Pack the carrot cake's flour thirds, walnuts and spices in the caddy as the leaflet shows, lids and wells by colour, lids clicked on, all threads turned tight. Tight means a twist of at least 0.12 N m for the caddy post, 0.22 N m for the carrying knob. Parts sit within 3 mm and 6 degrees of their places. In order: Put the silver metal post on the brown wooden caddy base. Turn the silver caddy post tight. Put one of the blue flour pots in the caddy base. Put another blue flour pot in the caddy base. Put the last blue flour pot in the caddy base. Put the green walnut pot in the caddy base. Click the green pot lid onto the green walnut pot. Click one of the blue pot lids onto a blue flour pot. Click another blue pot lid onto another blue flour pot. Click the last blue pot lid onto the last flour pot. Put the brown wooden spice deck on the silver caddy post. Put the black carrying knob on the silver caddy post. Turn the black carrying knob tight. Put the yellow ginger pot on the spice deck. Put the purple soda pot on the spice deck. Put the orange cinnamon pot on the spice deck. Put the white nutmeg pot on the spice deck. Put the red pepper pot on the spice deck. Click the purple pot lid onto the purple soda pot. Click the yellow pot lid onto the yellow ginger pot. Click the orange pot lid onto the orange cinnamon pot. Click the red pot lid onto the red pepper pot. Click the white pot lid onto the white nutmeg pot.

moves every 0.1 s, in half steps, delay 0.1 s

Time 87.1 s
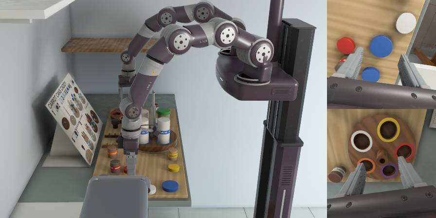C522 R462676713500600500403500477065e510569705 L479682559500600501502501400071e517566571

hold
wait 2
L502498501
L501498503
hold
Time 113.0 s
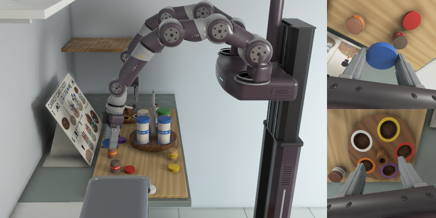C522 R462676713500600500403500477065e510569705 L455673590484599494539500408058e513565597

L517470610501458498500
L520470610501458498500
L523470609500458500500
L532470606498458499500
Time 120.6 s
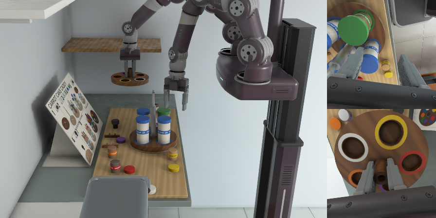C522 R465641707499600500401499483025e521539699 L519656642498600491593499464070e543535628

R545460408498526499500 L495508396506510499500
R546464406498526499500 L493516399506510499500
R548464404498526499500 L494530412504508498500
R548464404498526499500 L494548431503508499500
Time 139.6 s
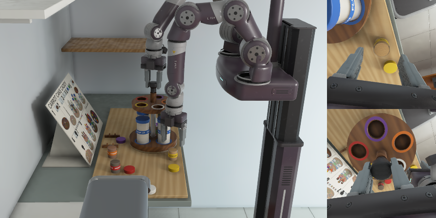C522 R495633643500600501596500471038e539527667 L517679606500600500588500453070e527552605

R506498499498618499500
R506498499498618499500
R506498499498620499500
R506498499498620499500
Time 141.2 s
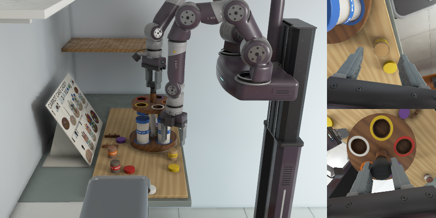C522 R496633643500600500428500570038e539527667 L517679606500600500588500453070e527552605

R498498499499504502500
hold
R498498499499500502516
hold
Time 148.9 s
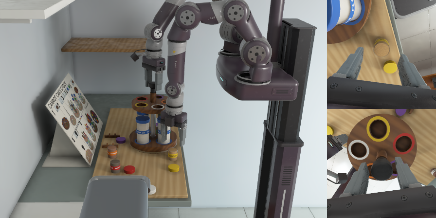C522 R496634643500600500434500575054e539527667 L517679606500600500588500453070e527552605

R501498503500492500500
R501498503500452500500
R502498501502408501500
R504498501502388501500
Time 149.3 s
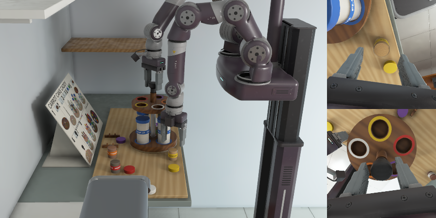C522 R495634643500600500423500564054e539527667 L517679606500600500588500453070e527552605

R504498501500384500500
R502500501500384500500
R502500501500384500500
R502498501500384500500
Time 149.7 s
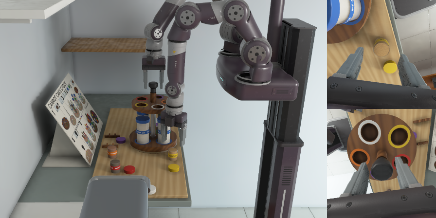C522 R496634643500600500401500485054e539527667 L517679606500600500588500453070e527552605

R502498501500384500500
R502498501502384501500
R503498499502384501500
R504498501500384500500
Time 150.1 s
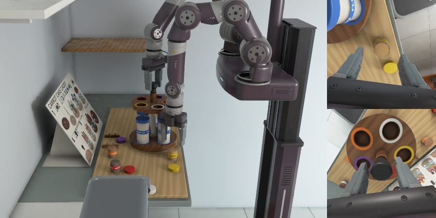C522 R495634643500600500448500414054e539527667 L517679606500600500588500453070e527552605

R503498502500384500500
R502498501500384500500
R502498501502386501500
R502500501502386501500
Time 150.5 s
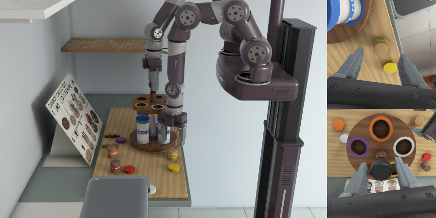C522 R496634643500600500533500405054e539527667 L517679606500600500588500453070e527552605

R502500501502384501500
R502498501500384500500
R502498501500384500500
R502498501502384501500
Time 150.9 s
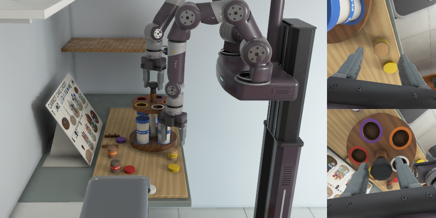C522 R495634643500600500589500454054e539527667 L517679606500600500588500453070e527552605

R503498499502384501500
R503498499502384501500
R502498501500384500500
R503498502500384500500
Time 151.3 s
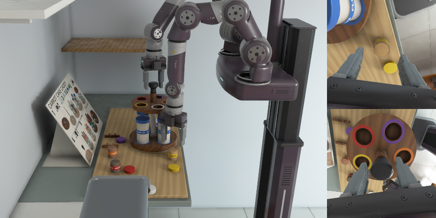C522 R495634643500600500588500548054e539527667 L517679606500600500588500453070e527552605

R503498502499384502500
R502498501501384503500
R502498501502392501500
R503498499500434500500
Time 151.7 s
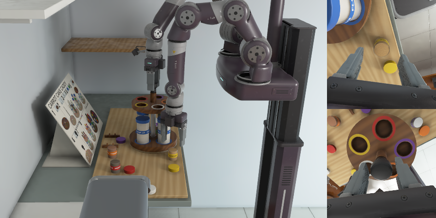C522 R496634643500600500520500598054e539527667 L517679606500600500588500453070e527552605

R503500499500476500500
hold
R502498501
R502498501500502500460
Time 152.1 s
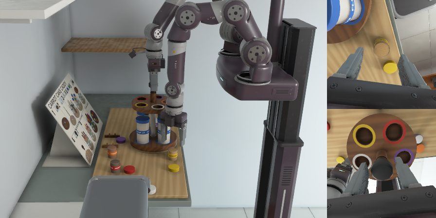C522 R496634643500600500490500599054e539527667 L517679606500600500588500453070e527552605

R502498501500502500460
R502498501500500500460
R503498499499500502490
R503498499499508502490
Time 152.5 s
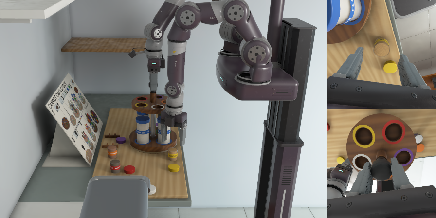C522 R496634643500600500490500600038e539527667 L517679606500600500588500453070e527552605

R503498499500548500490
R503498499498592499500
R503498499498612499500
R503498499498614499500
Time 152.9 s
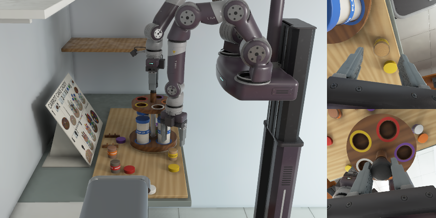C522 R496634643500600500525500597038e539527667 L517679606500600500588500453070e527552605

R503498499498616499500
R502498501497616501500
R502498501499616502500
R503498499500616500500
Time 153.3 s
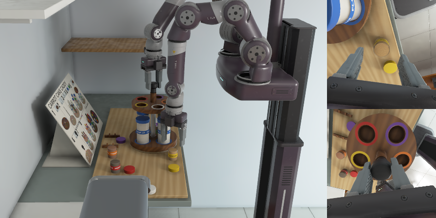C522 R496634643500600500590500544038e539527667 L517679606500600500588500453070e527552605

R503498499497616501500
R502498501497616501500
R502498501498616499500
R503498499500616500500
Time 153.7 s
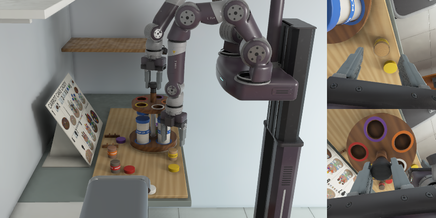C522 R495634643500600500591500459038e539527667 L517679606500600500588500453070e527552605

R503498499500616500500
R503498499498616499500
R503498499497616501500
R503498499497616501500
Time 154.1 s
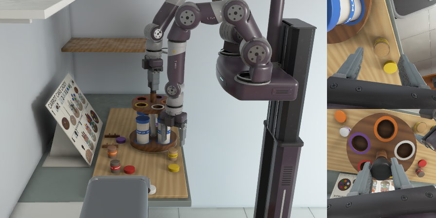C522 R495634643500600501527501404038e539527667 L517679606500600500588500453070e527552605

R503498499497616501500
R503498499497616501500
R503498499497616501500
R503498499497616501500
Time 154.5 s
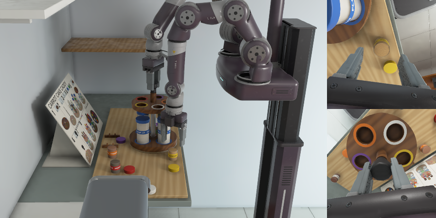C522 R495634643500600501453501412038e539527666 L517679606500600500588500453070e527552605

R503498499497616501500
R503498499497616501500
R503498499497616501500
R503498499499616502500
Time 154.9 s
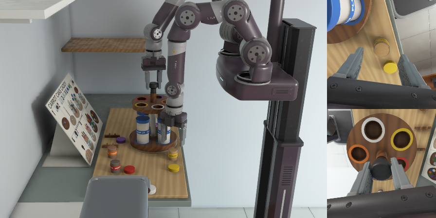C522 R496634643501600501402501478038e538527667 L517679606500600500588500453070e527552605

R503498499499616502500
R503498499499606502500
R503498499499568502500
hold
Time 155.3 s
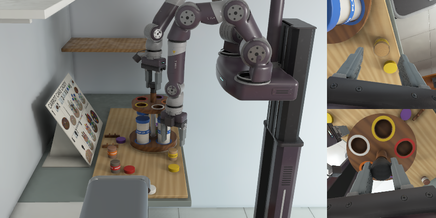C522 R496634643500600500426500567038e539527667 L517679606500600500588500453070e527552605

hold
R503498499500500500500
hold
R503498499500500500516
hold
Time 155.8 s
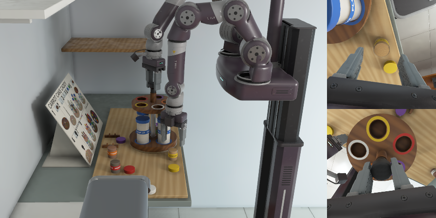C522 R496634643500600500434500575038e539527667 L517679606500600500588500453070e527552605

hold
hold
R501500503500492500500
R502500501500452500500
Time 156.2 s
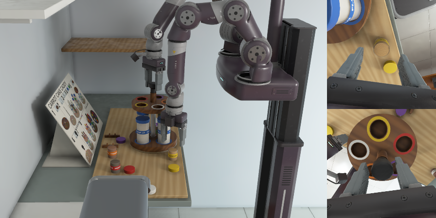C522 R496634643500600500434500575054e539527667 L517679606500600500588500453070e527552605

R502498501502408501500
R502498501502388501500
R504498501500384500500
R504498501500384500500
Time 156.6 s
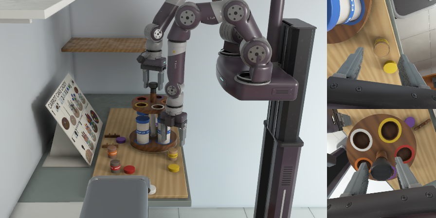C522 R495634643500600501404500528054e538527667 L517679606500600500588500453070e527552605

R502498501500384500500
R502498501500384500500
R502498501500384500500
R502498501502384501500
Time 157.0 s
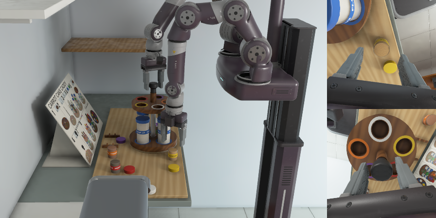C522 R496634643500600500417500444054e538527667 L517679606500600500588500453070e527552605

R502498501502384501500
R502498501500386500500
R502500501500384500500
R502500501500384500500
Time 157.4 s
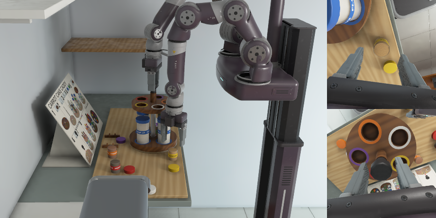C522 R496634643500600500489500401054e539527667 L517679606500600500588500453070e527552605

R504498501502384501500
R503498502502386501500
R502498501502384501500
R502498501500384500500
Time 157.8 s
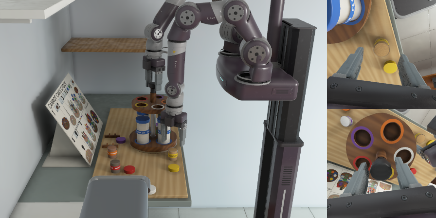C522 R496634643500600500569500428054e539527667 L517679606500600500588500453070e527552605

R503498499500384500500
R502498501502384501500
R502498501502384501500
R503498499502386501500
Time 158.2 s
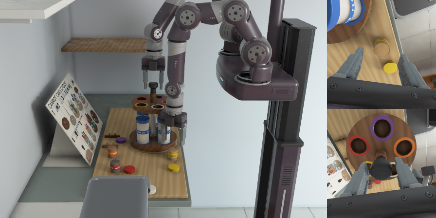C522 R496634643500600500600500507054e538527667 L517679606500600500588500453070e527552605

R503498499500384500500
R502498501500384500500
R502500501499384502500
R502500501499386502500
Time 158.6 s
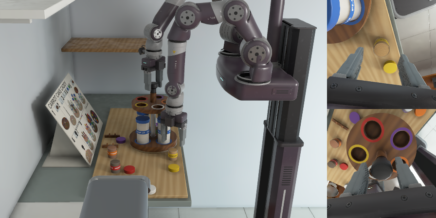C522 R496634643500600500559499580054e538527667 L517679606500600500588500453070e527552605

R503498502502394501500
R503498502502432501500
hold
R502498501
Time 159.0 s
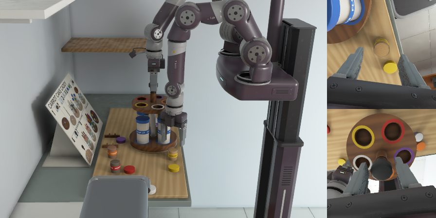C522 R496634643500600501492499600054e539527667 L517679606500600500588500453070e527552605

R502498501500500500500
hold
hold
R502498501500500500460
R502498501500500500460
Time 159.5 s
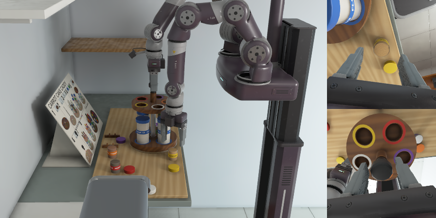C522 R496634643500600501490499600054e538527667 L517679606500600500588500453070e527552605

R503498499499500502460
R503498499499500502490
R503498499500508500490
R503498499498548499490
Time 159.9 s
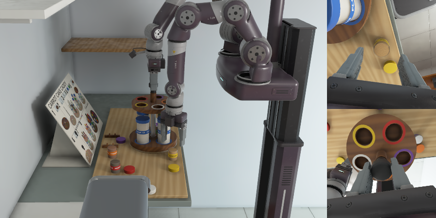C522 R496634643500600500490500599038e539527667 L517679606500600500588500453070e527552605

R503498499498592499500
R503498499498612499500
R503498499497616501500
R503498499497616501500
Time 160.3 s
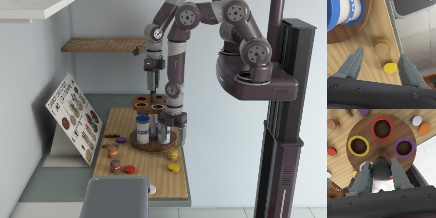C522 R496634643500600501545499589038e538527666 L517679606500600500588500453070e527552605

R503498499497616501500
R503498499497616501500
R503498499497616501500
R503498499499616502500
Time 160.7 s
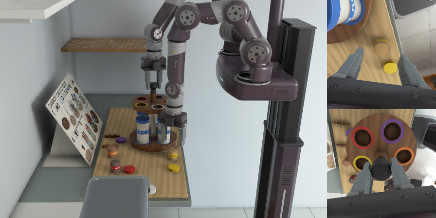C522 R496634643500600500597500523038e538527667 L517679606500600500588500453070e527552605

R502498501500616500500
R502498501500616500500
R503498499499616502500
R503498499497616501500
